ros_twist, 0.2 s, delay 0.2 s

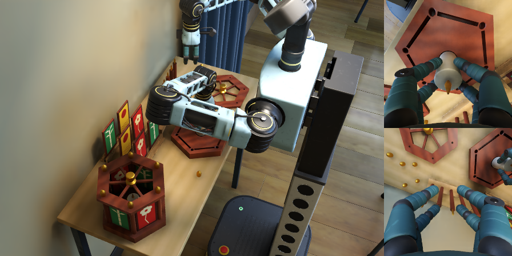R 443 -163 246, 0 0 -100, -43 90 0, 28, tips 19 -22 131, 19 22 131, -19 22 131, -19 -22 131. L 326 -6 88, 0 0 -100, 72 69 0, 16, tips 19 16 130, 19 -16 130, -19 -16 130, -19 16 130. Base. Camera -65 1085 1285, 25 -64 -73, -92 -39 2

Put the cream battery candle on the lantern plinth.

right_twist: {linear: {x: 0.000, y: 0.000, z: 0.000}, angular: {x: 0.00, y: 0.00, z: 0.00}}
right_gripper: {position: 0.028}
right_thumb: {thumb_x: 0.000, thumb_y: 0.000, thumb_z: 0.000}
right_index: {index_x: 0.000, index_y: 0.000, index_z: 0.000}
right_middle: {middle_x: 0.000, middle_y: 0.000, middle_z: 0.000}
right_ring: {ring_x: 0.000, ring_y: 0.000, ring_z: 0.000}
left_twist: {linear: {x: -0.001, y: -0.001, z: -0.018}, angular: {x: 0.00, y: 0.00, z: 0.00}}
left_gripper: {position: 0.001}
left_thumb: {thumb_x: 0.000, thumb_y: 0.000, thumb_z: 0.000}
left_index: {index_x: 0.000, index_y: 0.000, index_z: 0.000}
left_middle: {middle_x: 0.000, middle_y: 0.000, middle_z: 0.000}
left_ring: {ring_x: 0.000, ring_y: 0.000, ring_z: 0.000}
cmd_vel: {linear: {x: 0.000, y: 0.000}, angular: {z: 0.00}}
